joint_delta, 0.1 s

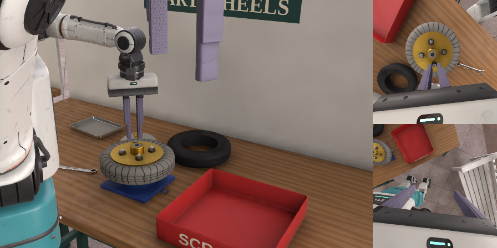R joints -1 138 46 93 148 -115 40, 280 -277 492, 0 0 -100, 0 -100 0, 128. L joints 110 61 -108 116 98 -85 -50, 406 276 138, 0 0 -100, -98 22 0, 18. Torso joints 363. Base. Camera 53 -747 620, 41 82 -39, 90 -44 1

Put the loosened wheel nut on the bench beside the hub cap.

R500500500500500500500500 L489503514503495493213500 B500500500
